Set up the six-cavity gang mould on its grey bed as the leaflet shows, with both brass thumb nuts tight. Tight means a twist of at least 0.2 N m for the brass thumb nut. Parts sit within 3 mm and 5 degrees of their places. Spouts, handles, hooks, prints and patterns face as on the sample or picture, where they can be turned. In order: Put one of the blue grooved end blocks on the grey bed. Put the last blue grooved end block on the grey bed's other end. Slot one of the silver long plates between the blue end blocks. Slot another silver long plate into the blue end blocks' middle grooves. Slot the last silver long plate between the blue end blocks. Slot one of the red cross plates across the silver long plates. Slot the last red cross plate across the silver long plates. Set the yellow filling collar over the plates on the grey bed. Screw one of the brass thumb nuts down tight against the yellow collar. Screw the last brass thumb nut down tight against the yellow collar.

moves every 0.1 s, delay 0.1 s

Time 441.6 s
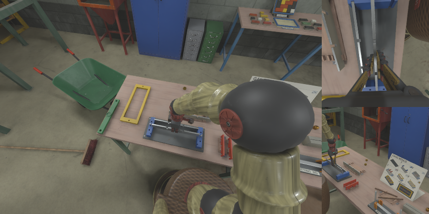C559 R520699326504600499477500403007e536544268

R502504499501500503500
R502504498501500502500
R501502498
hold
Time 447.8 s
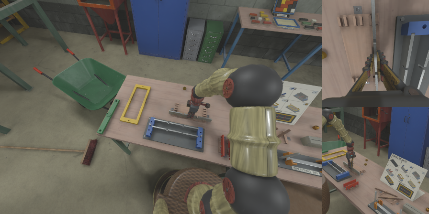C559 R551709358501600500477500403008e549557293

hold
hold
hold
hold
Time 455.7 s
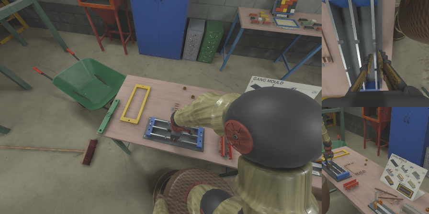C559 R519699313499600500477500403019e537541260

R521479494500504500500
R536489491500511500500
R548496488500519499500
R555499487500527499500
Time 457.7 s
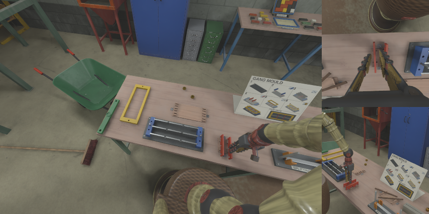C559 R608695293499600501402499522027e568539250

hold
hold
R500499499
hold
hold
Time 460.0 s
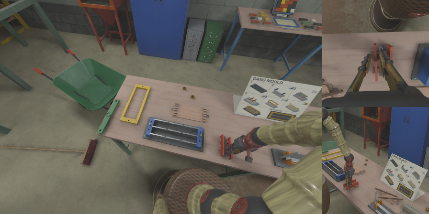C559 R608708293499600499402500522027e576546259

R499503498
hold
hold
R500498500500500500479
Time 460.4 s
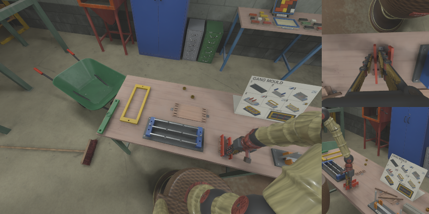C559 R608709293500600499402500522013e577546259

hold
hold
hold
hold
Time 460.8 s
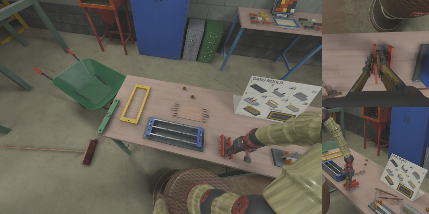C559 R608709293500600499402500522007e577546259

hold
hold
hold
R500492499
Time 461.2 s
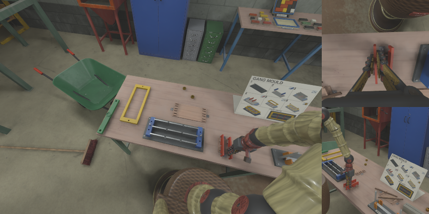C559 R608709293500600499402500522007e577546259

R500483499
R499469499
R498458500
R493453502
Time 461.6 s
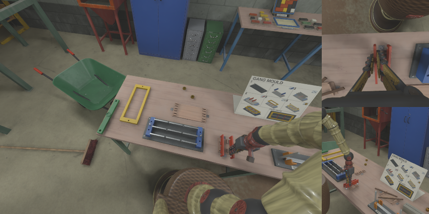C559 R608698293500600499402500522007e570541252

R485457504
R474468508
R463479512
R453490514
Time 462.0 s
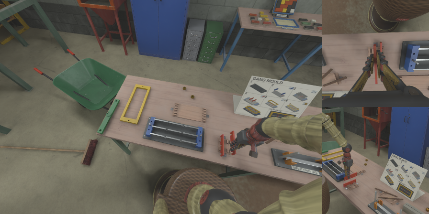C559 R599685296500600499402501522007e558535244

R448495515501501501500
R445499515
R445499516
R445499516
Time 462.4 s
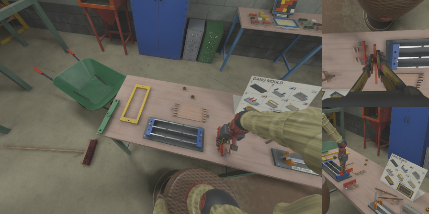C559 R577684303501600499403502523007e552534241

R445499516
R445499516
R445499516
R446499516
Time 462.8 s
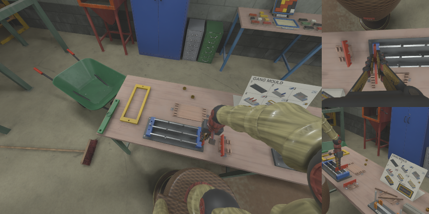C559 R555684310501600499403502523007e548534243

R448500515501501502500
R454505513
R462511510
R474520506500500502500
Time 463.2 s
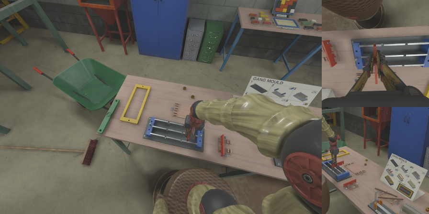C559 R536687315501600499403501523007e545536250

R485524504
R494521501
R499513499
R501505498
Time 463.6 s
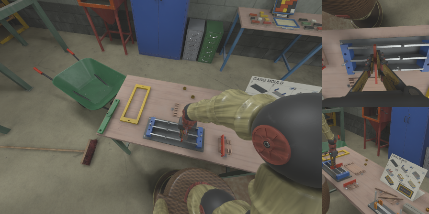C559 R532695316500600499403500523007e542539258

hold
hold
hold
hold
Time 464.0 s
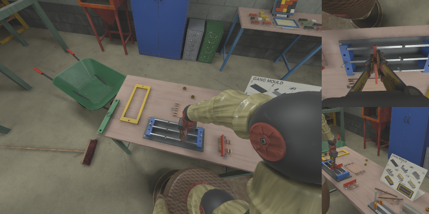C559 R532696316499600499403500523007e542539259

R500498499
hold
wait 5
R502498499
hold
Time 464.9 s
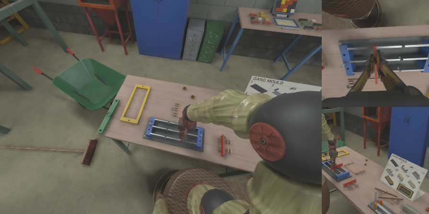C559 R532696316500600499403500523007e542539259

hold
hold
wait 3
R500501499
R500504499
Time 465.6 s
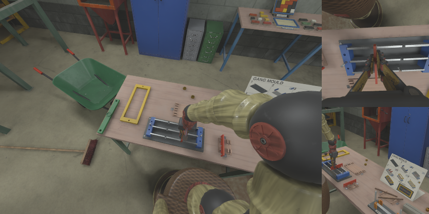C559 R532696316499600499403500523007e542540259

R500505499
R500503499
R501503499
R501504499
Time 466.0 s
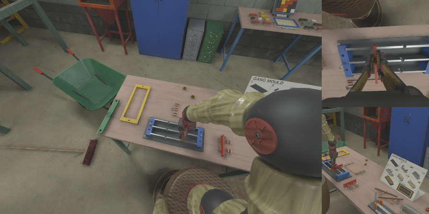C559 R532698316500600499403500523007e542541261

R501506499
R500505499
R500503498
hold
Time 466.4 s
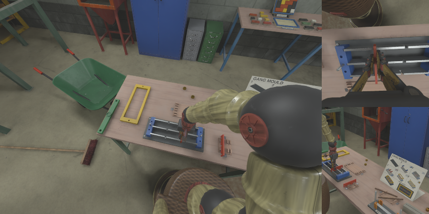C559 R532701316500600499403500523007e542542263

R501498498
hold
hold
R501502499
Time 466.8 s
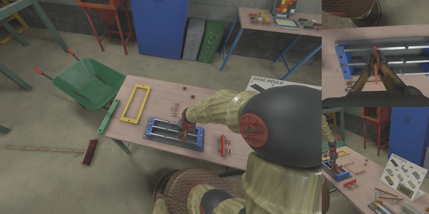C559 R532701316499600499403500523007e542542264

R501506499
R501509499
R500512499501500499500
R500516499
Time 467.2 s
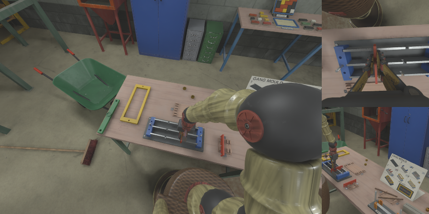C559 R532702317498600498403499523007e541543267

R500519499
R501522499
R501524499
hold
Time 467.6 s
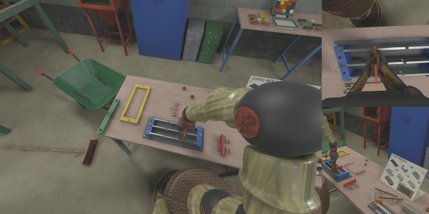C558 R531703319497600498403498523007e541544269

R499500502500500500500
hold
hold
hold
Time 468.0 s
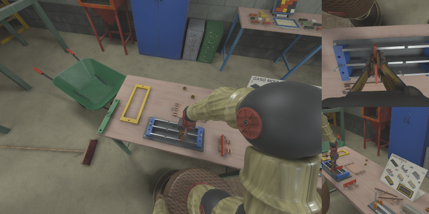C559 R532703317498600497403498523007e542543266

hold
hold
hold
hold
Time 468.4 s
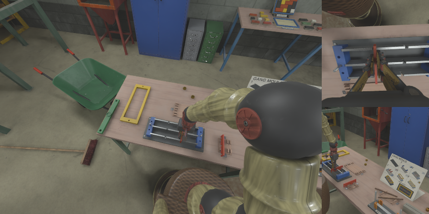C559 R532703317497600497403498523007e542543266

hold
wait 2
R501494498
R502489498
R503485497501500499500
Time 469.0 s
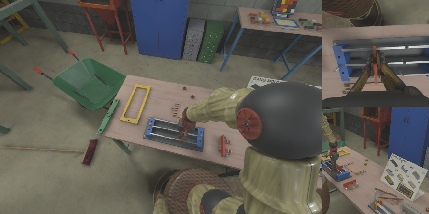C559 R532701317497600498403498523007e542542264

R503483497501500498500
R502485497
R501489498
hold
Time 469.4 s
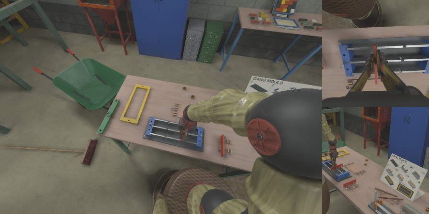C559 R533696316499600499403499523007e543540260

R501497499
hold
hold
hold
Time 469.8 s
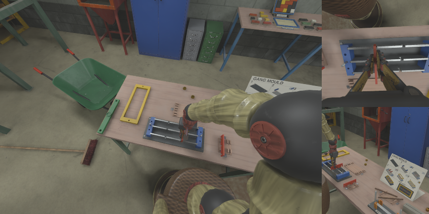C559 R533695316499600498403499523007e543539259

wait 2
R499501499501500499500
R498503500
R499503499
R500502499
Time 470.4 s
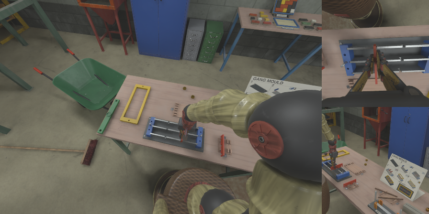C559 R532696316500600499403500523007e542540260

R501502499
R501503499
R501503499
R500504498
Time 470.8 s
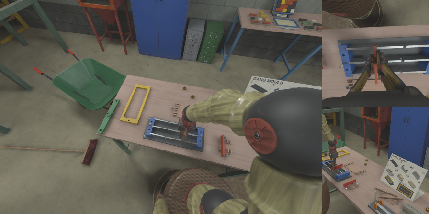C559 R532698316500600499403500523007e542541262

R500505498
R501505499
R501503499
hold
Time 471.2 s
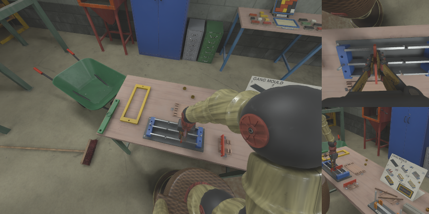C559 R532701316500600499403500523007e541542264

hold
hold
R500502499
R501506499
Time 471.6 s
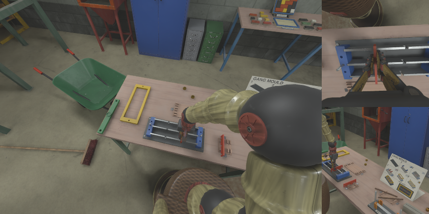C559 R532701316500600499403500523007e541542264

R501509499
R501512499
R501516499
R501519499
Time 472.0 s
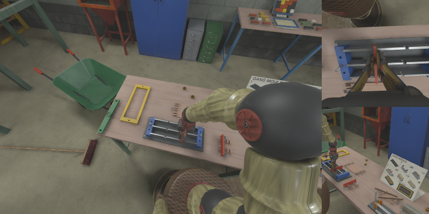C559 R531702317498600497403499523007e541543268

R501521499
R501523498
hold
hold
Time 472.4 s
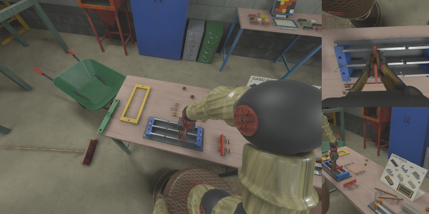C558 R531703318497600496403498522007e541544270

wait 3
R501518498
R501513498
R501505498
R501497498
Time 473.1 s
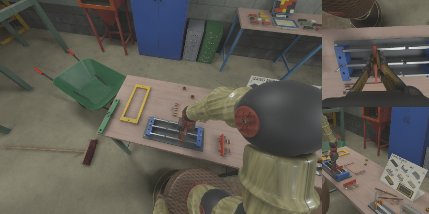C558 R532702318498600497403499523007e541543267

R501488498
R501481498
R502481497
R502487497
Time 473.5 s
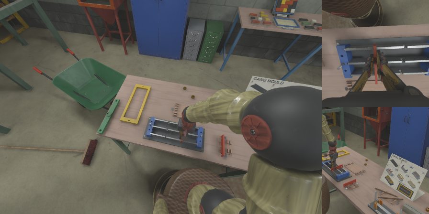C559 R532697316500600499403500523007e542540260

R501493499
hold
hold
hold
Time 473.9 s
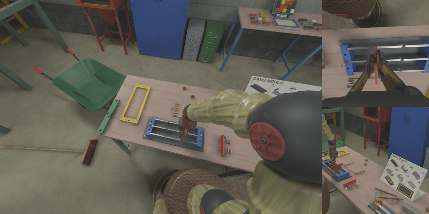C559 R532696316500600499403500523007e542539259

hold
hold
hold
hold
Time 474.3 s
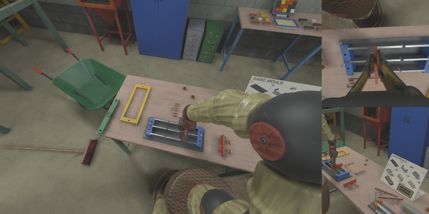C559 R532696316500600499403500523007e542539259

hold
hold
R501498498
hold
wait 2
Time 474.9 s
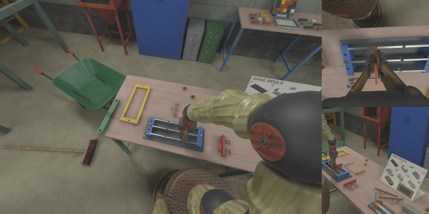C559 R532695316500600499403500523007e542539259

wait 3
R500501500
R500504501501501501500
R500505500
R501504499
